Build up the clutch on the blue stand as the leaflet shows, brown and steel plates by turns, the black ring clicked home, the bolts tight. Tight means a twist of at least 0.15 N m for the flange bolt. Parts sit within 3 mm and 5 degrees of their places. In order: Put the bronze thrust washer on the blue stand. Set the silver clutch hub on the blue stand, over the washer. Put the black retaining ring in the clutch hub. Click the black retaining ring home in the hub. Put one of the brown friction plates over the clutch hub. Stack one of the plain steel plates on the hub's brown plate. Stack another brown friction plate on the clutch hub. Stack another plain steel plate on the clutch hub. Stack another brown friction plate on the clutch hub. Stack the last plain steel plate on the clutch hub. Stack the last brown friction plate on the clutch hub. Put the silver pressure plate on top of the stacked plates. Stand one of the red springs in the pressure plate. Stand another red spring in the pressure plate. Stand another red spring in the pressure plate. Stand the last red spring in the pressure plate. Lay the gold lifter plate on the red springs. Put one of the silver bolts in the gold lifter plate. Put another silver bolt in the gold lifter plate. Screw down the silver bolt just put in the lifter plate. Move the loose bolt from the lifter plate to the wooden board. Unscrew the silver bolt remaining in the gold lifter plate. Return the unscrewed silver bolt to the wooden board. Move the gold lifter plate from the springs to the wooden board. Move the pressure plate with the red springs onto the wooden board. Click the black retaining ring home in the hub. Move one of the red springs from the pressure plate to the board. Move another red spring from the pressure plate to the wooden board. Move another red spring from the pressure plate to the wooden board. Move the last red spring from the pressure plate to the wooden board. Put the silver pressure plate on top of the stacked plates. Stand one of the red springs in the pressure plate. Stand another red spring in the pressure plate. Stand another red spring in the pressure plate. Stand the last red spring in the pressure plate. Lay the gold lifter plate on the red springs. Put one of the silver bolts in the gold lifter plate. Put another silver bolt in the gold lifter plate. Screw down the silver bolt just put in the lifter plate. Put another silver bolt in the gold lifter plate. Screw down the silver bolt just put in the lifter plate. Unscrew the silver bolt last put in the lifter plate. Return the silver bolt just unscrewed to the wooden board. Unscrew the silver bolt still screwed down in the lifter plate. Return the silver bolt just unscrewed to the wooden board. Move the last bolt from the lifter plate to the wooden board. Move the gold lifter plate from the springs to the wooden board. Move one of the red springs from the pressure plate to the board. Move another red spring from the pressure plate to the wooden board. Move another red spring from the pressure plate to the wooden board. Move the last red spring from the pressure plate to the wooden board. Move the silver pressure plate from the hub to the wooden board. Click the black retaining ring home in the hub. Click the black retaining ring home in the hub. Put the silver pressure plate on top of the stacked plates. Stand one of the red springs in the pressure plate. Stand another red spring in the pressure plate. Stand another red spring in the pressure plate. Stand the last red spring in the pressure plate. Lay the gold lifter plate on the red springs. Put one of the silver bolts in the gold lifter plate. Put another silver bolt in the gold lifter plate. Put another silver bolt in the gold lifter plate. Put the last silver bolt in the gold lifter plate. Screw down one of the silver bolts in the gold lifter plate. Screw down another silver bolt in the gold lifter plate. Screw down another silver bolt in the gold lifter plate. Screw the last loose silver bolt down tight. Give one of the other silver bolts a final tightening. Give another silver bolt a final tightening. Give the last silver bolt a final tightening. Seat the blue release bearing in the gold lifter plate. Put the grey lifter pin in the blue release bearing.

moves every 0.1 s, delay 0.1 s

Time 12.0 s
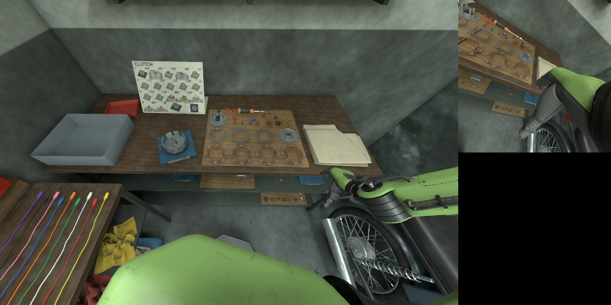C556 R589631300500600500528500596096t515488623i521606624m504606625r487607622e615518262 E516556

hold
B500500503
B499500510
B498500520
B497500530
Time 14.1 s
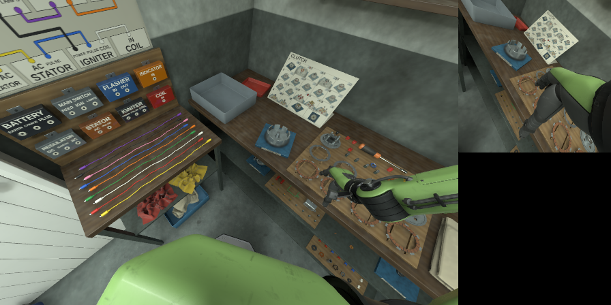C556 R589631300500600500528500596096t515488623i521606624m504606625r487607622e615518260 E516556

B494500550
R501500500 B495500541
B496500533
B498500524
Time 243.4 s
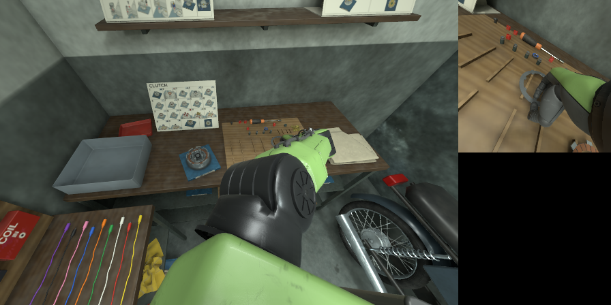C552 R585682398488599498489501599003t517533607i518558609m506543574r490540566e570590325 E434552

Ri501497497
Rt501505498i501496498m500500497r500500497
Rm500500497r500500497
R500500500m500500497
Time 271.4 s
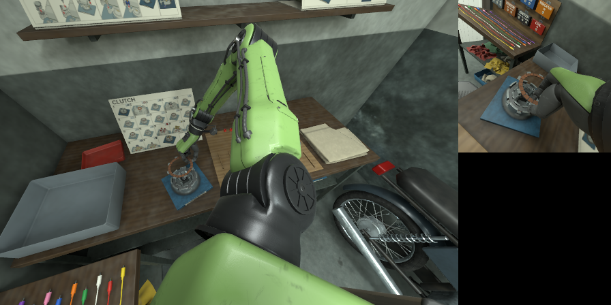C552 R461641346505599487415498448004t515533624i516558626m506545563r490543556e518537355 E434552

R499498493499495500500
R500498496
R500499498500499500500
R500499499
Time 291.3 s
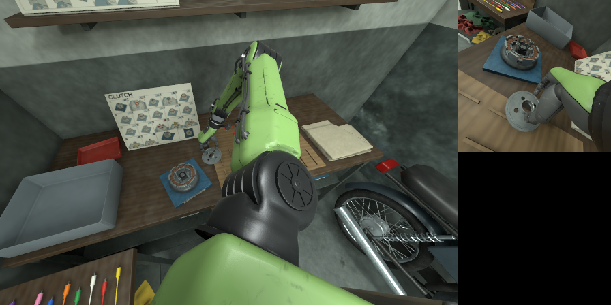C552 R479653373514599495406512468030t515515625i515578626m506544574r490540566e523545355 E434552

R500503500e499503500
R500508500e499509500
R500513500e499513500
R500511500e499512500
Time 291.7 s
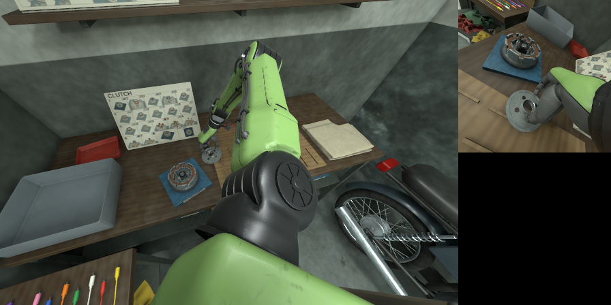C552 R479653373514599495406512468030t515515625i515578626m506544574r490540566e523544355 E434552

Re499506500
hold
hold
R500500500
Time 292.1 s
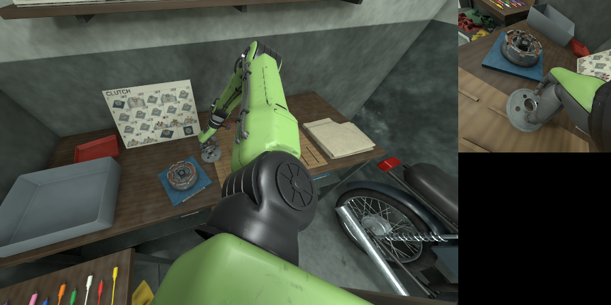C552 R479653373514599495406512468030t515515625i515578626m506544574r490540566e523545355 E434552

hold
hold
hold
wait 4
R499505499503502499500
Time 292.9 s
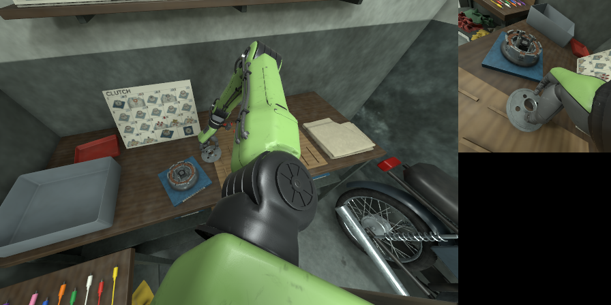C552 R479653373514599496406512468030t515515625i515578626m506544574r490540566e523545355 E434552

R498510499506503498500
R498511498507504498500
R499510499506504499500
R500507499504503499500
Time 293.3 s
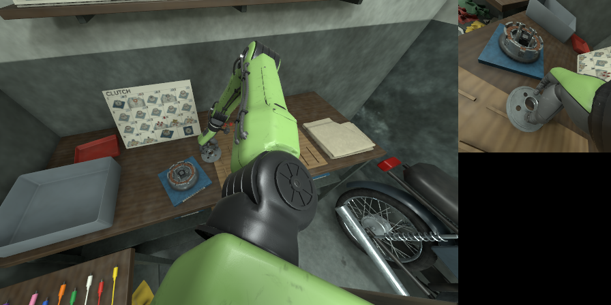C552 R479657373517599502405516473030t515515625i515578626m506544574r490540566e522545355 E434552

R500504499503502499500
hold
hold
hold
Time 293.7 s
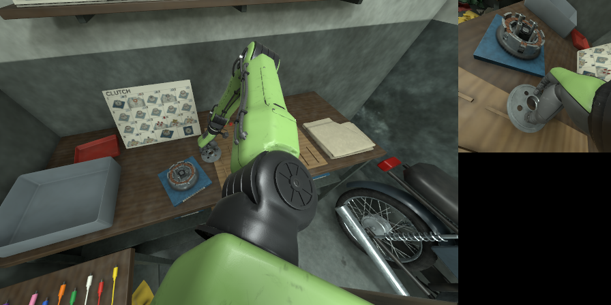C552 R479659373518598506405519477030t515515625i515578626m506544574r490540566e522545355 E434552

Rt500506500i500495500
R500500500
Rt500506500i500495500
Rt500501500
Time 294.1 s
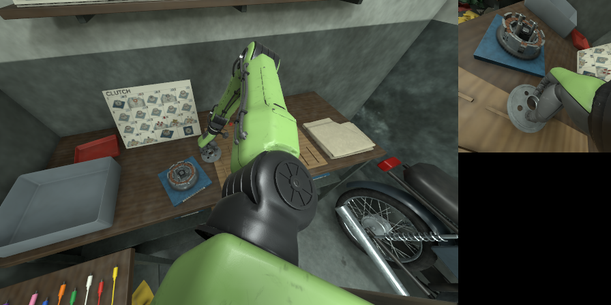C552 R479659373518598506405519477024t515520625i515574626m506544574r490540566e522545355 E434552

Rt500505499i500495499m500500499r500501499
Rt500510498i501490498m500500497r500500497
Rt501514497i502485497
Rm500500497r500500497
Rt501514497i501486497m500500497r500500497
Rt501512498i501488498m500500497r500500497
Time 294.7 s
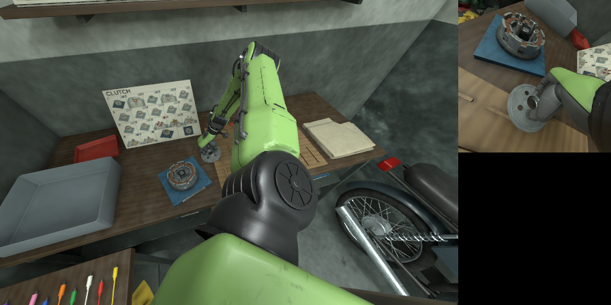C552 R479659373518598506405519477020t515523624i516571625m506544571r490540563e522545355 E434552

Rt500507499i500493499m500500497r500500497
Rt500506499i500494499m500500497r500501497
Rm500500497
Ri501494499
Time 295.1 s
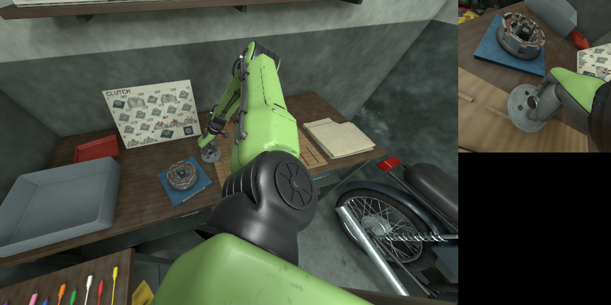C552 R479659373518598506405519477020t515522624i515571625m506544567r490540560e522545355 E434552

Rm500501499r500501499
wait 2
R500498500
R500493500e499493500
R500487500e499487500
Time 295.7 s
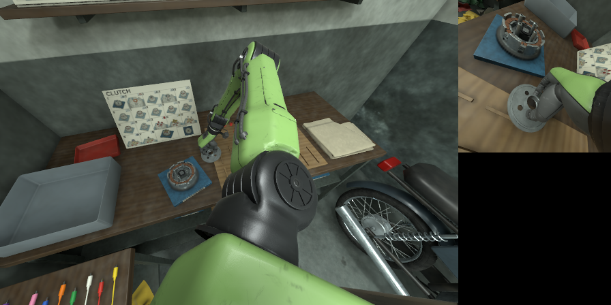C552 R479659373518598506405519477021t515522624i515572626m506545565r490542558e522545355 E434552

R500486499e499486500
R500491499t501508499i501492499e499492500
Rt501509498i501491498m500500499r500501499
Rt501511498i501489498m500500498
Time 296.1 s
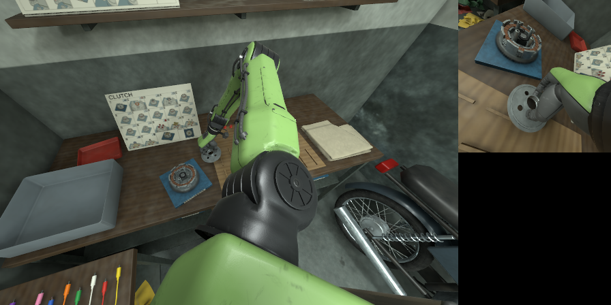C552 R479659373518598506405519477021t515522624i515572626m506545565r490542558e522545356 E434552

Rt501512497i501488497r500501499
Rt501513497i501486497r500500499
Rt501514497m500500499r500500499
R500496499e499496500
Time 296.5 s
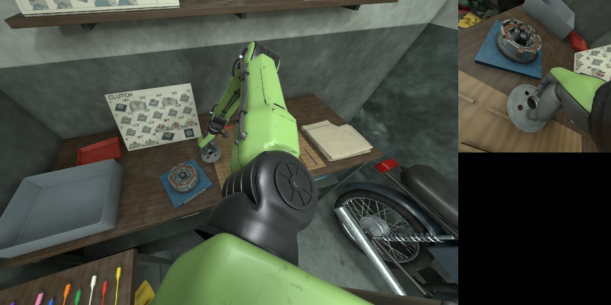C552 R479659373518598506405519477020t515523624i515571625m506545563r490543557e522545355 E434552

R500489500e499489500
R500480500e500482500
R500474499e500478500
R500472499e501477500
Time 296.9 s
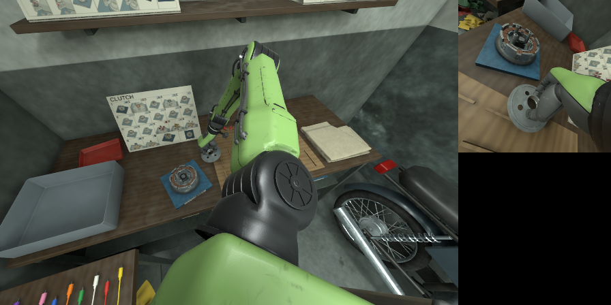C552 R479659373518598506405519477020t515523624i515571625m506545563r490543556e522545355 E434552

R501472499e500477500
R501475499e500478500
R501481499e498479500
hold
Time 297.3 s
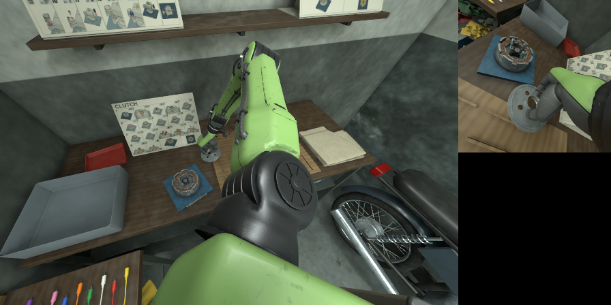C552 R478658373517598505405518476020t515523624i515571625m506545563r490543556e522545355 E434552

hold
hold
hold
hold
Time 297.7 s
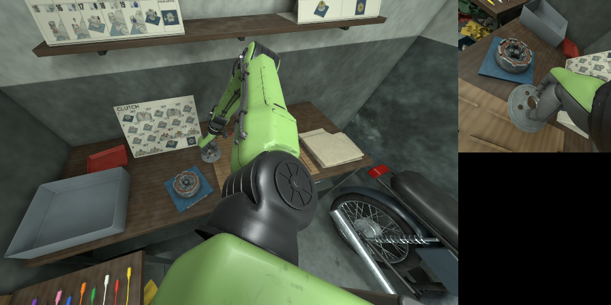C552 R479659373518598506405519477020t515523624i515571625m506545563r490543556e522545356 E434552

B500500501
B496500510
B490500527
R500499499 B484499544
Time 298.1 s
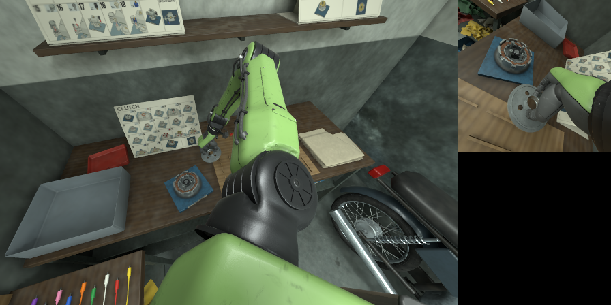C552 R479659373518598506405519477020t515523624i515571625m506545563r490543556e522545355 E434552

R499498498 B482499553
B482499551
B486499539
B492500521
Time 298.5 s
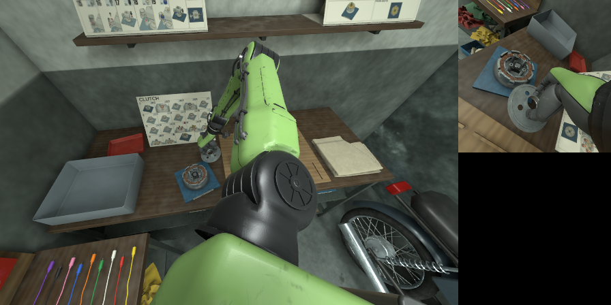C552 R478658373518598506405519477020t515523624i515571625m506545563r490543556e522545356 E434552

R501501501
R502501501
hold
hold
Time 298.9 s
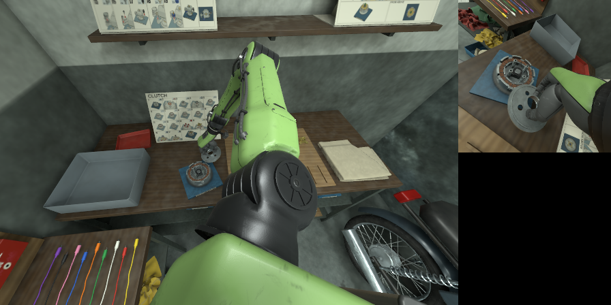C552 R479659373518598506405519477020t515523624i515571625m506545563r490543556e522545355 E434552

hold
R492493496499498502500
R484487491497495504500t500513497
R478484480496493506500
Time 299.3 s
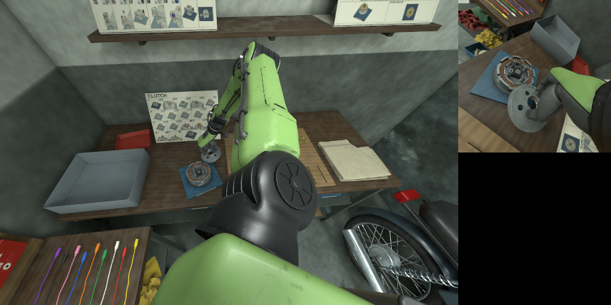C552 R477658373517598505405517475020t515523624i515571625m506545563r490543556e522545355 E434552

R477485469497491507500
R480487465498490508500
R485489466498491507500
R491492472498493506500
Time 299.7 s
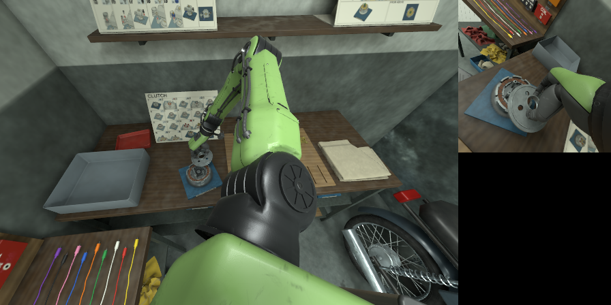C552 R468652361506600502407507463020t515523624i515571625m506545563r490543556e523542355 E434552

R494494480498495504500
R496496487499497503500
R497497492
R499498496499500501500
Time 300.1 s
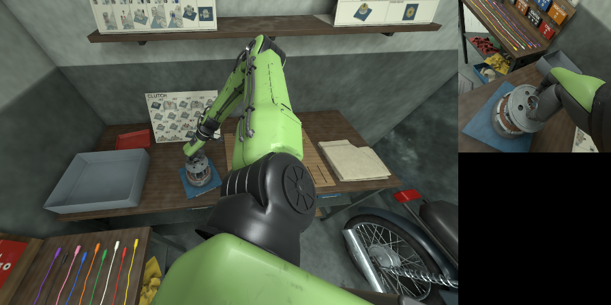C552 R464649352500600500411500455020t515523624i515571625m506545563r490543556e525542355 E434552

hold
hold
hold
R500503500e499503500
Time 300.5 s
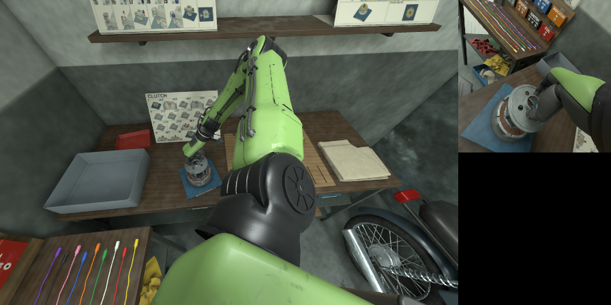C552 R464649351499600499411499455020t515523624i515571625m506545563r490543556e526542355 E434552

R500509500e499509500
R500517500e499516500
R499522500e499521500
R499521500e499521500
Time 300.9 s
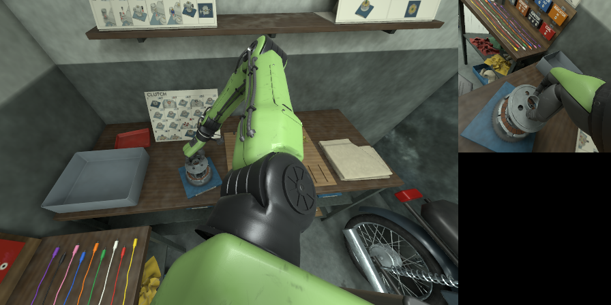C552 R464649351499600499411499455020t515523624i515571625m506545563r490543556e526542355 E434552

R499516500e499516500
Re499508500
R500501499
hold
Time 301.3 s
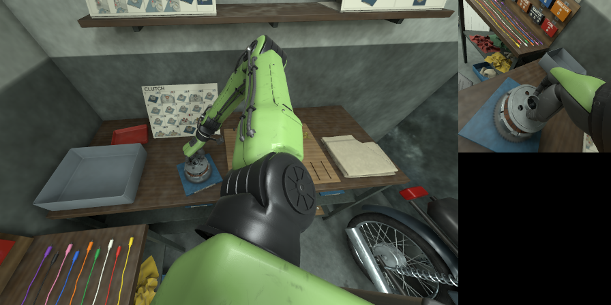C552 R464649351499600499411499455020t515523624i515571625m506545563r490543556e526542355 E434552

hold
hold
hold
hold
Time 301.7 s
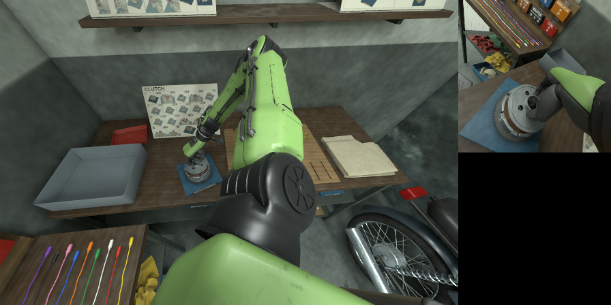C552 R464649351499600499411499455020t515523624i515571625m506545563r490543556e526542355 E434552

hold
hold
Rt500513497i502485496
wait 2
R499499499500499500500
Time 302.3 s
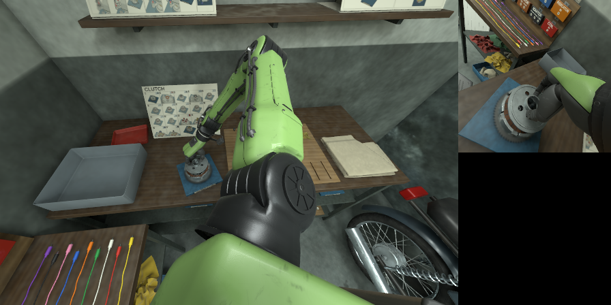C552 R464649351499600499411499455020t514522624i515570625m506545563r490543556e526542355 E434552

R499499499500498500500
hold
hold
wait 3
R499502500
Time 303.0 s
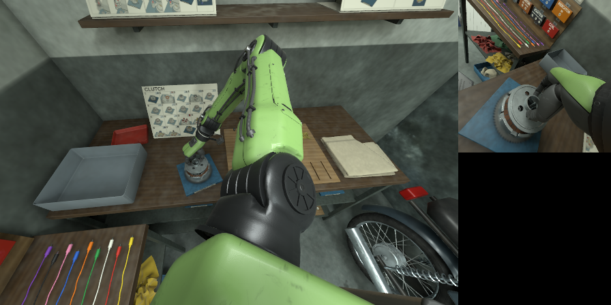C552 R464649351499600499411499454020t514522624i515570625m506545563r490543556e525542355 E434552

R499503500
R500503500
R500503500
R500504499
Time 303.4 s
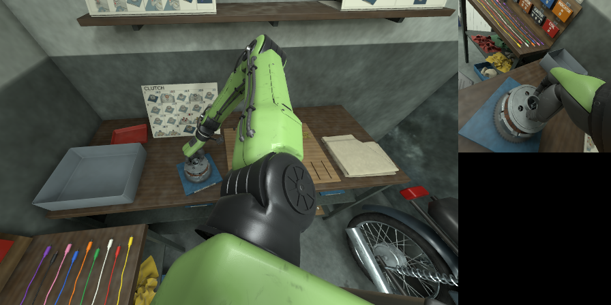C552 R464649351499600499411499454020t514522624i515570625m506545563r490543556e525542355 E434552

R499504499
R499504500
R500504500
R500504500
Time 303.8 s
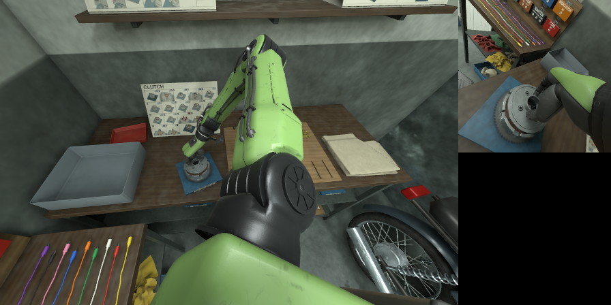C552 R464649351499600499411499454020t514522624i515570625m506545563r490543556e525542355 E434552

R500505500t501515497i502487497
R500505500
R500504500
R500504499
